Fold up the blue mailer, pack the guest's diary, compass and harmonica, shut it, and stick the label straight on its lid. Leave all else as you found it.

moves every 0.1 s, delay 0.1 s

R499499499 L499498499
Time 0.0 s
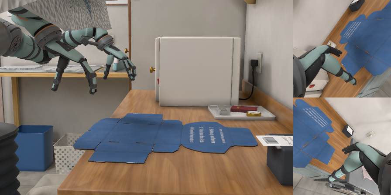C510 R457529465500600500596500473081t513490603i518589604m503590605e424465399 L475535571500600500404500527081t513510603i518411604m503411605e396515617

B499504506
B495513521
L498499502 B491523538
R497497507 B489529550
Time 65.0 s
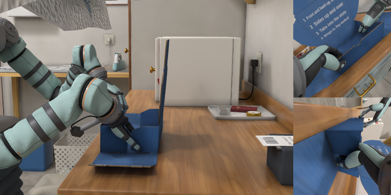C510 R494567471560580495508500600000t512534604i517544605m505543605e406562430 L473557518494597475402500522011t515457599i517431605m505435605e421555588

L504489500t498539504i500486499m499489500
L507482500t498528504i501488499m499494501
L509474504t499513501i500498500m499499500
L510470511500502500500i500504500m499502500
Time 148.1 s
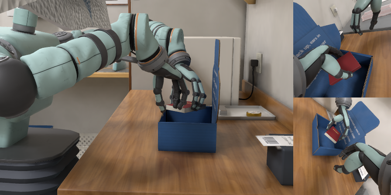C510 R513538459507600505579492561029t513518604i518560605m504560605e445517390 L524544492479595477426500567057t513494604i518425606m504424605e498495590

hold
L500499501
L501499502
hold
hold
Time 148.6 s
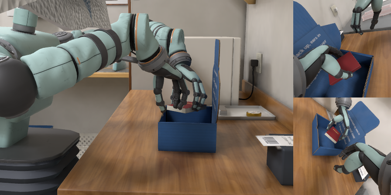C510 R513538459507600505579492561029t513518604i518560605m504560605e445517390 L525544492479595477426500567057t513494604i518425606m504424605e498495590

L499498501
hold
L499502501
L499513500
L499524500t500479498i500514499m500507499
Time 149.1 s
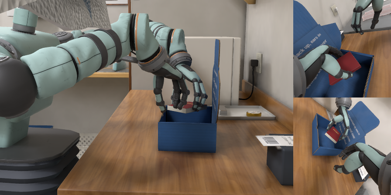C510 R513538459507600505579492561029t513518604i518560605m504560605e445517390 L525544492479595477426500567057t513494604i518425606m504424605e498495590

L500530500
L500532500
L499529500
L498523501
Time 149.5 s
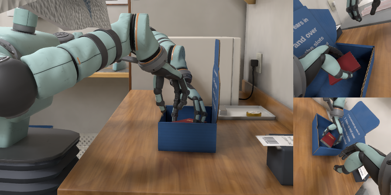C510 R513538459507600505579492561029t513518604i518560605m504560605e445517390 L525558492479595477426500567057t512495604i518426605m504425605e499503589

L498517501
L499510501
hold
L499499501
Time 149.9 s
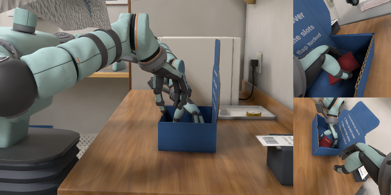C510 R513538459507600505579492561029t513518604i518560605m504560605e445517390 L525566492479595477426500567057t512495604i518426605m504425605e500509589

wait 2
Lt501487500i499508500m500504500
Lt500498500i500501500m500501500
Lt500501500i500499500m500499500
Lt500501500i500498500m500498500
Lt500501500i500498500m500498500
Lt500502500i500498500m500497500
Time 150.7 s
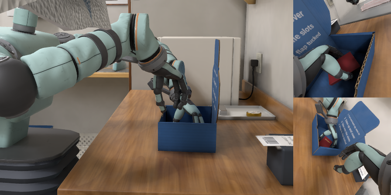C510 R513538459507600505579492561029t513518604i518560605m504560605e445517390 L525567492479595477426500567061t512497604i518424605m504424605e500509589

Lt500507500i500493500m500493500
Lt501509500i500492500m500492500
L499499501i500495500m500496500
Lt501503500
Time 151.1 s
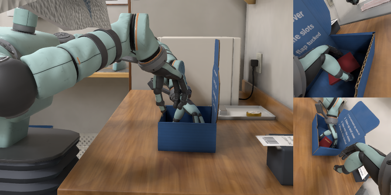C510 R513538459507600505579492561029t513518604i518560605m504560605e445517390 L525566492479595477426500567071t512502604i518419605m504418605e500509589

hold
Lt500499500
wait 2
L499494501
L499485501
L499473501
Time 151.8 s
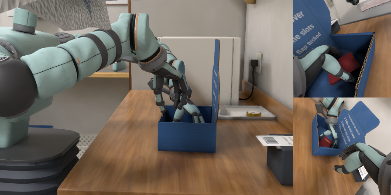C510 R513538459507600505579492561029t513518604i518560605m504560605e445517390 L525566492479595477426500567078t513506604i518416605m504416605e500508589

L499462501
L499455504e496473504
L499455514500499500500
L500462526501497500500
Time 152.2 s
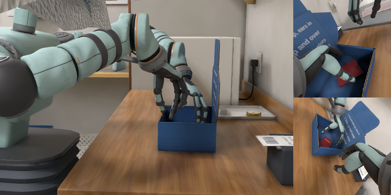C510 R513538459507600505579492561029t513518604i518560605m504560605e445517390 L526551493479595477426500567078t513506604i518416605m504416605e498499590

L502477541501494500500
L503490552501493500500
L503495555501493500500
L503496555501492500500
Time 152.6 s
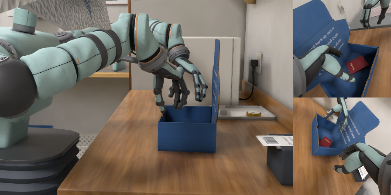C510 R513538459507600505579491561029t513518604i518560605m504560605e445517390 L527540509482595476421500561078t513506604i518416605m504416605e492492604

L504495555501492501500
L504496555502492501500
L506496554502492500500
L511497551502490500500
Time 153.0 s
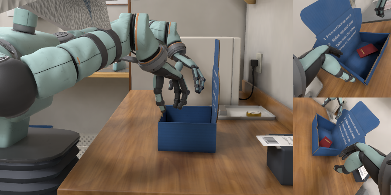C510 R513538459507600505579492561029t513518604i518560605m504560605e445517390 L529538533484596475414499551078t513506604i518416605m504416605e480491622

L522498546502487500500e485498513
L532499538502484500500e495496503
L540500525503482500500e509500492
L544501516503482499500e519501483
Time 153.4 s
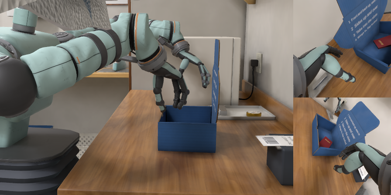C510 R513538459507600505579492561029t513518604i518560605m504560605e445517390 L536538552488596475407498536078t513506604i518416605m504416605e472490629

L546501511503482499500e522502479
L546500509503481499500
L546502509503481499500
L547501509503481498500
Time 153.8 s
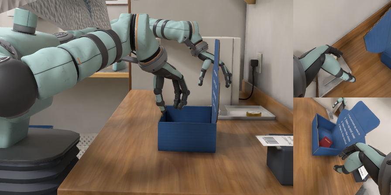C510 R513539459507600505579492561029t513518604i518560605m504560605e445517390 L559539560495597476400497506078t513506604i518416605m504416605e481491621

L547502509503481498500
L545504510503481499500
L541510511503483499500
L534517513503485498500
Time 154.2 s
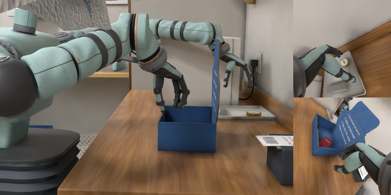C510 R513538459507600505579492561029t513518604i518560605m504560605e445517390 L580541565502598480403497477078t513506604i518416605m504416605e491494607

L525523515502488498500
L517525514501491498500
L512524513501493499500
L507519510502495499500
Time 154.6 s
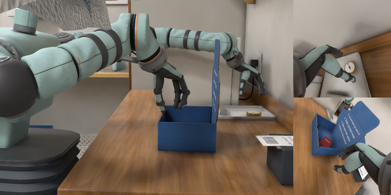C510 R513538459507600505579492561029t513518604i518560605m504560605e445517390 L593550572506598483409499459078t513506604i518416605m504416605e497502595

L502509505
L499501501
hold
hold
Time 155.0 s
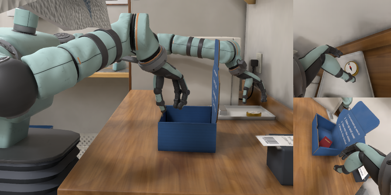C510 R513538459507600505579492561029t513518604i518560605m504560605e445517390 L595555574508598485410500455078t513506604i518416605m504416605e499505592

hold
hold
L497499499
L497498499
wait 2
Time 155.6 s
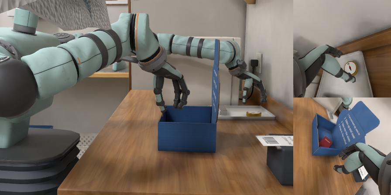C510 R513538459507600505579492561029t513518604i518560605m504560605e445517390 L595556574508599485410500455078t513506604i518416605m504416605e499505592

hold
L498507501t500496500i500504500m500504500
L498516501t500494501i500503501m500501500
L499518500t500498500i500501500m500501500
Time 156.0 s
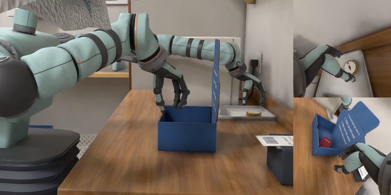C510 R513538459507600505579492561029t513518604i518560605m504560605e445517390 L595557574508599485410500455076t513505604i518417606m504417605e499506592

L498516500t500497500i500501500m500501500
L498513500499500500500t500490501i499507501m500504500
L498510500t499500500i500500499m499500500
L497505500t500494500i500503500m500503500
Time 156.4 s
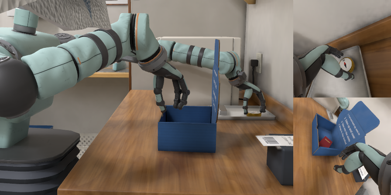C510 R513538459507600505579492561029t513518604i518560605m504560605e445517390 L596566574507598484410499455064t513497605i518422606m504420605e499511591

L497500500t500505499i500498499m500501500
Lm500501500
hold
Lt500498500i500502500m500503500
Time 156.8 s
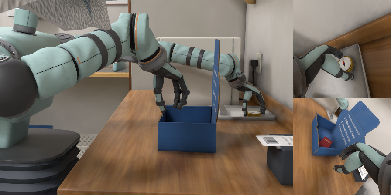C510 R513538459507600505579492561029t513518604i518560605m504560605e445517390 L595567574508598484410500456067t513500605i518421605m503421605e499512591

Lt500491500i500508500m500508500
Lt500488500i500512500m500512500
Lt500488500i500511500m500512500
Lt500489500i500512500m500512500
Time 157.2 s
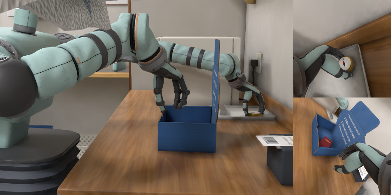C510 R513538459507600505579492561029t513518604i518560605m504560605e445517390 L595567574508598484410500456049t513491605i518430605m503430605e499512591

Lt499500500i500501500m500502500
Lt500492499i500503499
Lt501484498i500507499m500502499
Lt502479497i500511499m500505499
Lt501481497
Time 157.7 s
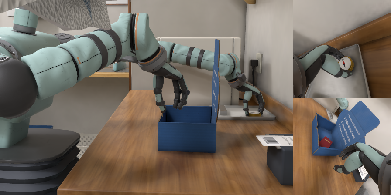C510 R513538459507600505579492561029t513518604i518560605m504560605e445517390 L595567574508598484410500456045t513489605i518432605m503432605e499512591

Lt501480496i499514498m500509498
hold
hold
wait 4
L498490501e501495495
